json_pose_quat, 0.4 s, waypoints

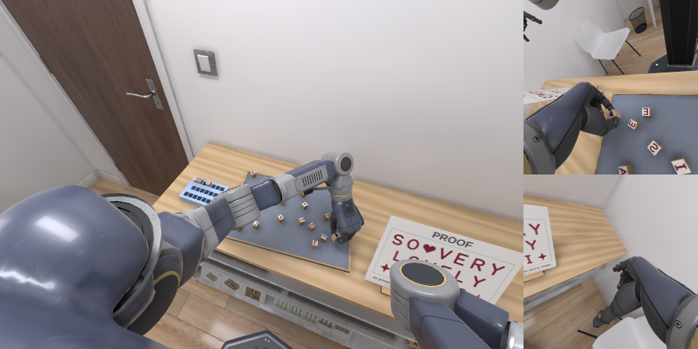R 334 -445 256, 0 0 -100, 68 -73 0, 72, tips 15 -12 123, 15 106 124, 6 44 75, -10 40 66, -22 39 60. L 496 13 75, 0 0 -100, 61 79 0, 3, tips 15 -35 124, 16 -61 125, 7 -44 69, -10 -40 61, -21 -41 55. Base. Head 32 47. Camera 102 41 701, 57 36 -73, 53 -85 0
{"right": {"position": [0.334, -0.445, 0.256], "rotation": [0.001, -0.930, -0.367, 0.001], "gripper": 0.072, "thumb": [0.015, -0.012, 0.123], "index": [0.015, 0.106, 0.124], "middle": [0.006, 0.044, 0.075], "ring": [-0.010, 0.040, 0.066], "little": [-0.022, 0.039, 0.060]}, "left": {"position": [0.496, 0.013, 0.075], "rotation": [0.002, 0.324, 0.946, 0.001], "gripper": 0.003, "thumb": [0.015, -0.035, 0.124], "index": [0.016, -0.061, 0.125], "middle": [0.007, -0.044, 0.069], "ring": [-0.010, -0.040, 0.061], "little": [-0.021, -0.041, 0.055]}, "base": [0.000, 0.000, 0.000], "head": [0.560, 0.821]}

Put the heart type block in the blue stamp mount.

{"right": {"rotation": [0.000, -0.930, -0.366, 0.001], "index": [0.016, 0.106, 0.124], "ring": [-0.010, 0.041, 0.067], "little": [-0.021, 0.040, 0.061]}, "left": {"position": [0.495, 0.065, 0.081], "rotation": [-0.001, 0.093, 0.996, -0.001], "gripper": 0.000, "thumb": [0.015, -0.042, 0.122], "index": [0.016, -0.055, 0.124], "middle": [0.007, -0.044, 0.065], "ring": [-0.010, -0.041, 0.058], "little": [-0.022, -0.042, 0.052]}}
